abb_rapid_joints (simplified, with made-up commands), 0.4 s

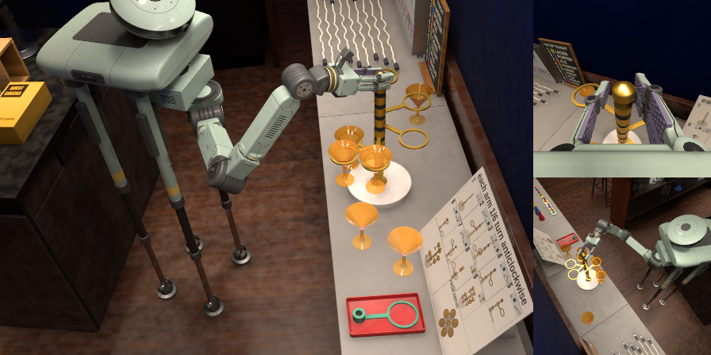R joints 56 94 -39 88 -77 69 -6, 812 -7 1278, 67 68 -31, 71 -70 0, 40. Torso joints 601. Base. Camera 1136 -1261 2209, -36 62 -70, 91 39 -12
MoveAbsJ [55.5,94.2,-39.3,88.3,-76.6,69.0,-5.9], v10, fine, tool0;
g_MoveTo 39.9;
Set_torso [601.4];
Set_base [0.0,0.0,0.0];

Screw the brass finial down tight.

MoveAbsJ [55.2,94.3,-39.5,87.8,-76.8,68.8,-6.1], v10, fine, tool0;
g_MoveTo 0.0;
Set_base [0.1,0.0,0.0];
